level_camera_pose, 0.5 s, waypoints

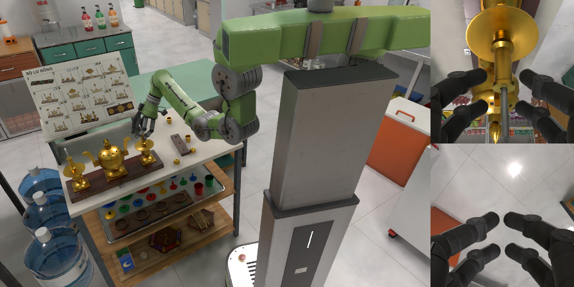R 644 695 1213, 6 97 24, -97 0 23, 3, tips 19 -10 146, 18 10 146, -18 10 147, -18 -10 147. L -351 718 1016, -45 82 -36, 59 -4 -81, 31, tips 18 24 147, 18 -23 146, -18 -22 146, -18 22 146. Base. Camera 901, -2 61 79, 100 3 0
R661674553506597524403500523003t500500500i500500500m500500500r500500500 L412680504455582464559496419031t500500500i500500500m500500500r500500500 B500500500

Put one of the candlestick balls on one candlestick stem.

R661674553505597524403500523004 L421677508458583464560496420043t500506500i500493500m500493500r500507500
